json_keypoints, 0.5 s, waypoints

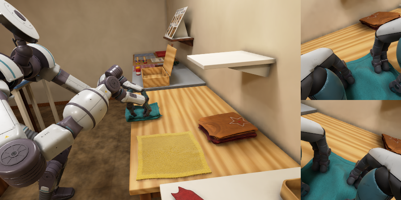R 740 -118 29, 5 25 -97, 100 -1 5, 34, tips 22 32 153, 30 86 154, 6 87 154. L 738 -21 31, 6 -26 -96, -100 0 -6, 41, tips 21 -27 153, 30 -88 155, 6 -88 155. Base. Camera 763 -1008 493, 5 92 -40, 99 -8 -7
{"right": {"points": [733.6, -148.3, 144.6, 713.2, -118.1, 27.1, 766.8, -118.5, 30.0], "thumb": [21.7, 32.4, 152.7], "index": [30.0, 86.0, 154.2], "middle": [5.8, 87.0, 154.0]}, "left": {"points": [730.6, 10.4, 146.2, 707.6, -20.7, 28.7, 768.3, -20.9, 32.6], "thumb": [21.4, -27.2, 153.4], "index": [30.0, -88.4, 154.9], "middle": [5.7, -88.5, 154.7]}, "base": [0.0, 0.0, 0.000]}

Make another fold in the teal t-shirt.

{"right": {"points": [730.3, -150.2, 156.9, 711.6, -119.4, 39.1, 767.2, -119.7, 43.4], "thumb": [21.9, 30.4, 152.4], "index": [30.0, 86.2, 154.1], "middle": [5.6, 86.5, 154.3]}, "left": {"points": [728.9, 10.3, 158.9, 706.2, -20.9, 41.1, 768.0, -21.1, 45.5], "thumb": [21.3, -25.9, 153.4], "index": [30.0, -88.5, 154.9], "middle": [6.1, -87.5, 154.9]}}
